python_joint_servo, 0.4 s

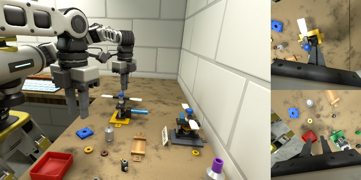R joints 129 46 -113 110 -63 88 -8, 391 -189 1023, 0 0 -100, 91 -41 0, 30. L joints 118 27 -110 88 115 -85 22, 472 114 994, -1 1 -100, 54 84 0, 2. Torso joints 346. Base. Camera 553 -536 1210, -5 94 -33, 100 6 3
right.servo_j([2.255, 0.808, -1.965, 1.924, -1.099, 1.537, -0.137])
right.gripper.move(0.030)
left.servo_j([2.052, 0.465, -1.922, 1.528, 2.009, -1.488, 0.392])
left.gripper.move(0.002)
torso.move(0.346)
base.move(0.000, 0.000, 0.000)

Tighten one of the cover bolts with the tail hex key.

right.servo_j([2.254, 0.806, -1.966, 1.922, -1.099, 1.537, -0.138])
left.servo_j([2.050, 0.476, -1.924, 1.529, 2.008, -1.479, 0.477])
left.gripper.move(0.000)
